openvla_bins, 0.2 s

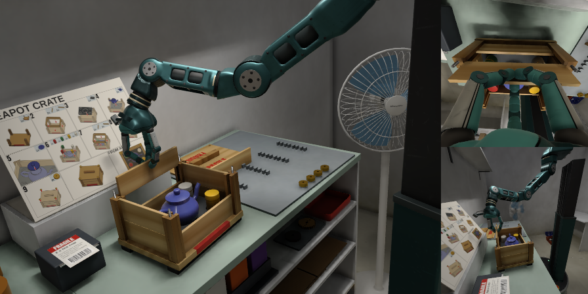R -199 42 1083, 16 94 29, 90 -26 34, 4, tips 0 -8 149, 7 4 149, -14 8 152. Base. Camera 619, -11 -92 -37

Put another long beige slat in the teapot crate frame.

127 130 128 128 128 128 0 128 128 128 127 127 128 128 127 127 128 128 128
